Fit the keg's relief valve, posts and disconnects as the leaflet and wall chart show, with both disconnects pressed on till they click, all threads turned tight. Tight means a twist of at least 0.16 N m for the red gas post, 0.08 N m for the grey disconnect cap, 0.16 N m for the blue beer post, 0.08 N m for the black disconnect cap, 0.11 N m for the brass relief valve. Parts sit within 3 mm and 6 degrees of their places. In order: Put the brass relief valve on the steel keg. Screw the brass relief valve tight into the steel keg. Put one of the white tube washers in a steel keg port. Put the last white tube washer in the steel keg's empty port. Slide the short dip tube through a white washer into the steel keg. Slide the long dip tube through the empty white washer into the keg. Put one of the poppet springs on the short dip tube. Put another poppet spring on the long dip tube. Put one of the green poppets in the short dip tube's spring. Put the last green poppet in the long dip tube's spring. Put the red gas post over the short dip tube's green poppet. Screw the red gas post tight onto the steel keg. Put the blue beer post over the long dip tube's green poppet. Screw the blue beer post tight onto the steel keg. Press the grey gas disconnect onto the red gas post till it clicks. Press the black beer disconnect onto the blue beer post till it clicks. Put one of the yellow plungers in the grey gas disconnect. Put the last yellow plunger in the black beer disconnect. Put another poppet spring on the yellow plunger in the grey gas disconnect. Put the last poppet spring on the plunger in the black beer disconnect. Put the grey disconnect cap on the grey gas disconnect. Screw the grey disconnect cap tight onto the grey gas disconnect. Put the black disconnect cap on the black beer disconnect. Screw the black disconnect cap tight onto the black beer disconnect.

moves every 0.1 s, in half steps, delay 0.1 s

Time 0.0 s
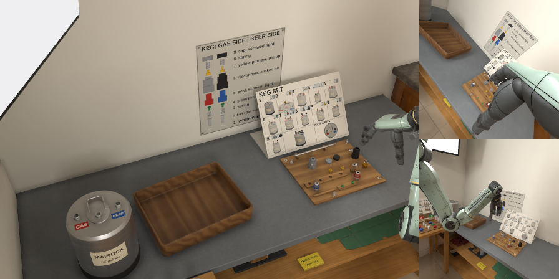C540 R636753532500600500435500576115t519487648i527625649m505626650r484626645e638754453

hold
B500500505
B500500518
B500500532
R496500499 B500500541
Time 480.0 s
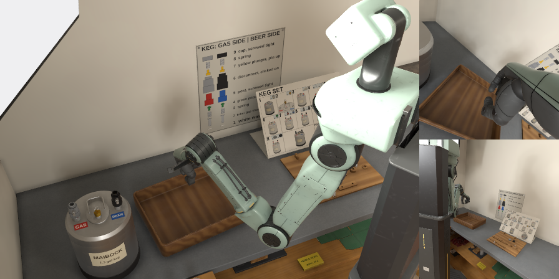C540 R477774528504600503461499592005t522539629i524574630m508553589r487549579e546775469

R594524542
R593524540
R593524540500502500500
R593522540
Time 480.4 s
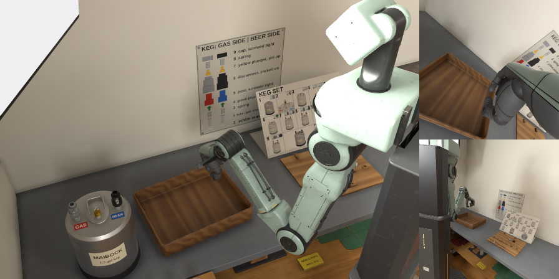C540 R496778536503600503461499592005t522539629i524574630m508553589r487549579e557777466

R593522540
R593524540
R596524540500502500500
R596522540
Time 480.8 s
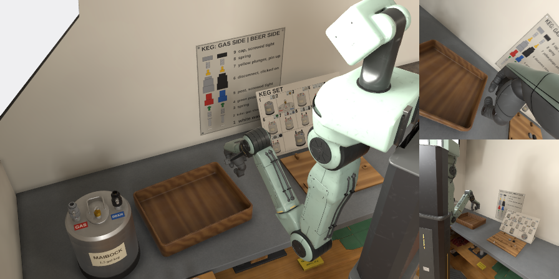C540 R517784545503600502461499592005t522539629i524574630m508553589r487549579e566779461

R593522540501502499500
R593524540
R593524540
R593522540500502500500
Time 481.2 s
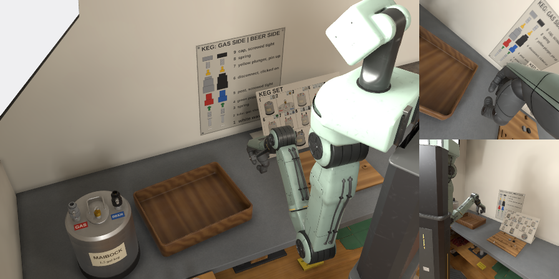C540 R541789555502600502462499593005t522539629i524574630m508553589r487549579e570779457

R594522542
R594522542
R593524540500502497500
R593524540
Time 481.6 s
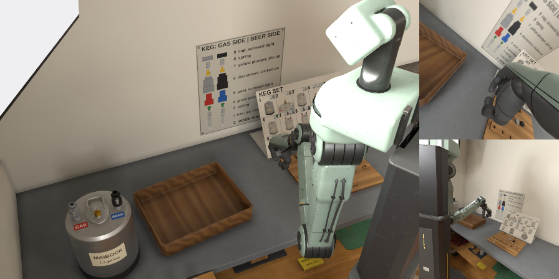C540 R562795565502600501463499593005t522539629i524574630m508553589r487549579e571779462

R593522540500502500500
R594522542
R594522542
R593522540
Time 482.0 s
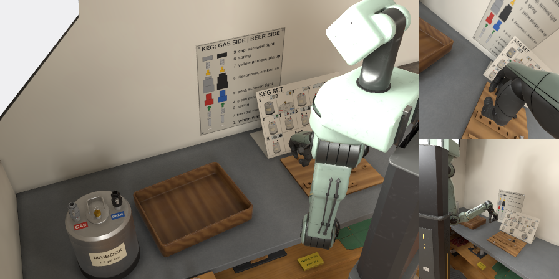C540 R580799573501600501463499593005t522539629i524574630m508553589r487549579e573778469

R593522540499502499500
R593522540
R593522540501502499500
R594522539501502499500
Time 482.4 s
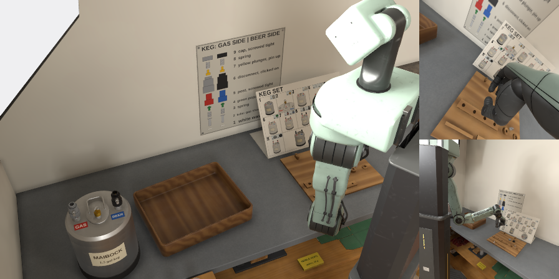C540 R604805583501600500464500593005t522539629i524574630m508553589r487549579e583774483

R594522539
R594522542
R594522542500502500500
R593520540
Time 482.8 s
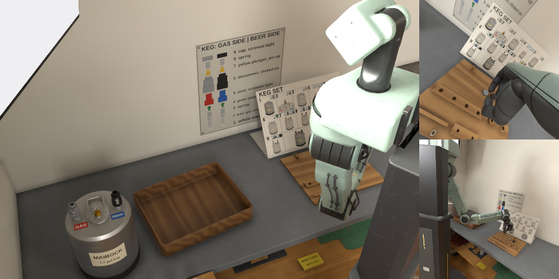C540 R623810591500600500465500594005t522539629i524574630m508553589r487549579e592770491

R588520539
R584520538
R571528532501502499500
R554540524
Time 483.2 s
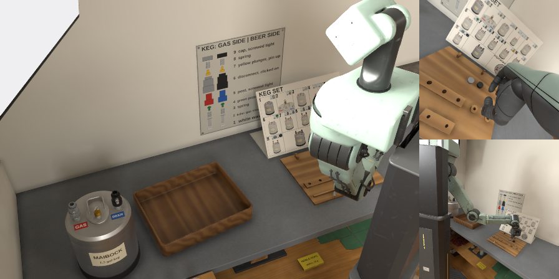C540 R644816600499600499466500594005t522539629i524574630m508553589r487549579e608758505

R530542514
R509532505
R497518500
hold
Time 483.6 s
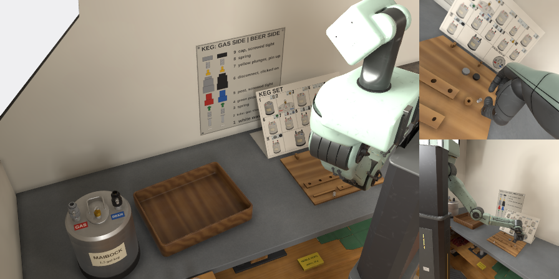C540 R648823602499600500466500594005t522539629i524574630m508553589r487549579e611754508

hold
hold
hold
R500520503
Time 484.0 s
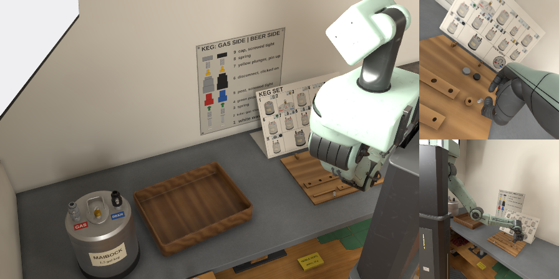C540 R648823602500600500466500594005t522539629i524574630m508553589r487549579e611755508

R500538506
R500544506
R500540503
R500530500
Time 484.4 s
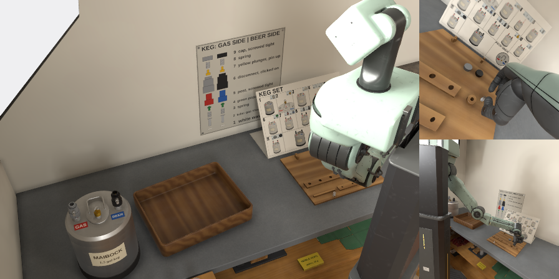C540 R648831603500600500466500594005t522539629i524574630m508553589r487549579e612752510

R500518500
R500508500
hold
hold
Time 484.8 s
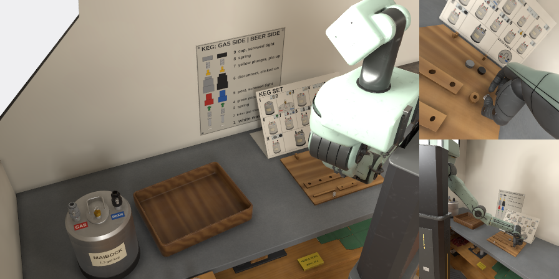C540 R648835603500600500466500594005t522539629i524574630m508553589r487549579e613750512

hold
Rt500502500i500499501
Rt500505500i500496501
Rt500505500i500495500
Rt500504500i501494500
Rt500503500i501494500
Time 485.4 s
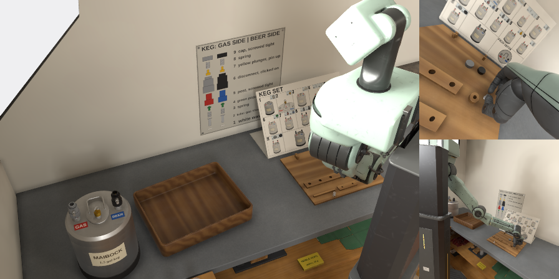C540 R648835603500600500466500594000t522543629i524570631m508553589r487549579e613751511

Rt500503500i501495500
Rt500499499i500499499
Rt500502497i500497497m500500498r500500498
Rm500500496r500500496
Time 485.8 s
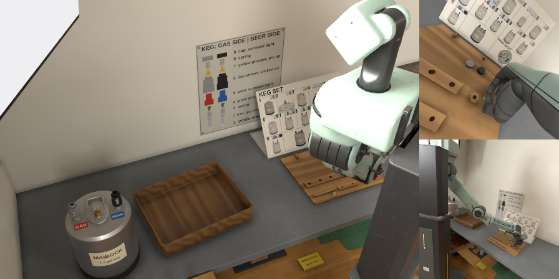C540 R648834603500600500466500594000t522543629i525567631m508553589r487549579e613751511

Rt501504498i501496498
Rm500500496r500500497
Ri500498499m500500496r500500497
Rt500503499m500500496r500501497
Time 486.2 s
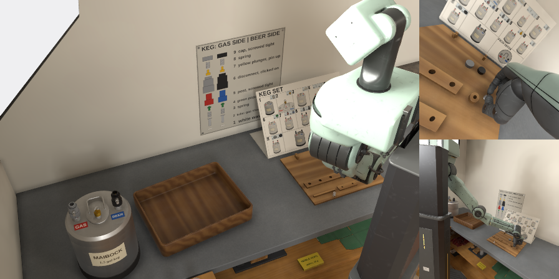C540 R648835603500600500466500594000t522543628i525567631m508553584r487549575e613751511

Ri500498499
R500496500
R499490499
R494472497
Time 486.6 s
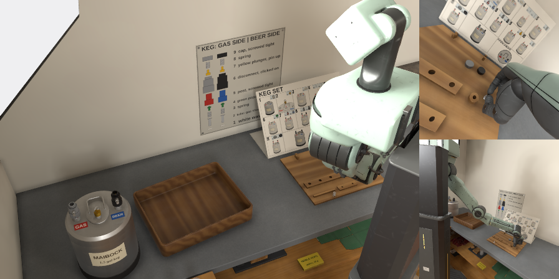C540 R648834603500600500466500594000t522543629i525567631m508553581r487550573e613751511

R487456496
R467458489
R448470480
R437476478t501503499m500500501
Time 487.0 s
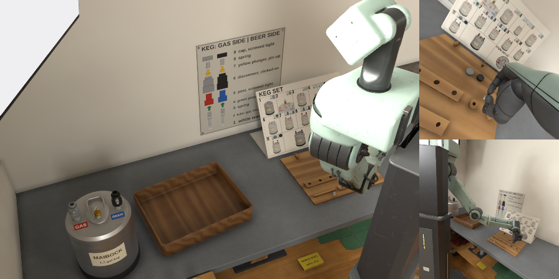C540 R643826601500600500466500594000t522543629i525567631m508553581r487550572e608756507

R428474476499502501500t501504499i501497499m500500499
R418472472t501504498i501496498r500500499
R408472468m500501498r500501498
R403470467m500501498r500501498
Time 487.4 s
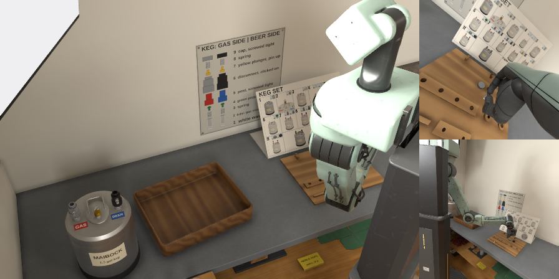C540 R626819595501600500467500594000t522544629i525567631m508553580r487550572e597766497

R402468466499502501500r500501498
R401468467
R401470467
R402470466499500501500
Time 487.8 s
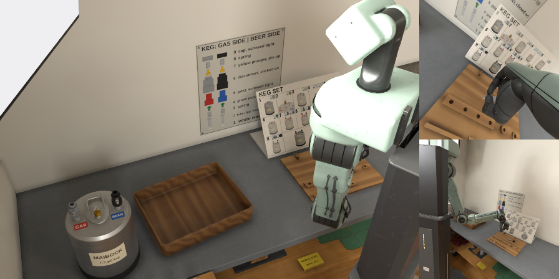C540 R605812588501600500468500595000t522544629i525567631m508554579r487551570e585773486

R403468467
R403468467499502501500
R401468467
R401468467
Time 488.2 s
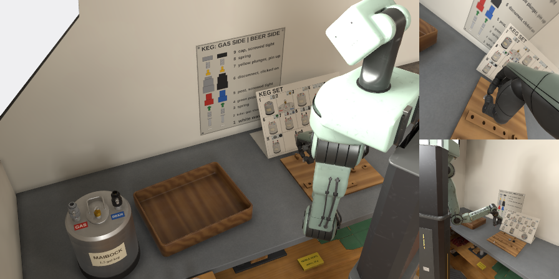C540 R583805580501600500470500595000t522544629i525567631m508554579r487551570e576777476

R403468467
R403468467499500501500
R403468467499502501500
R405468468
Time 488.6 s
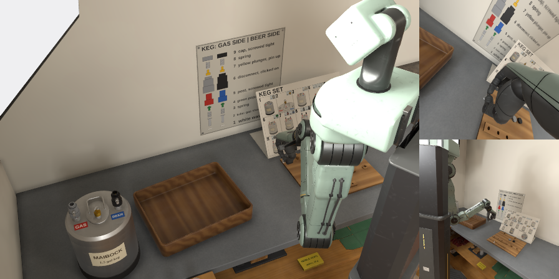C540 R558796572501600500471500596000t522544629i525567631m508554579r487551570e570778468

R403470467
R403468467499500501500
R403468467
R403468467500502503500
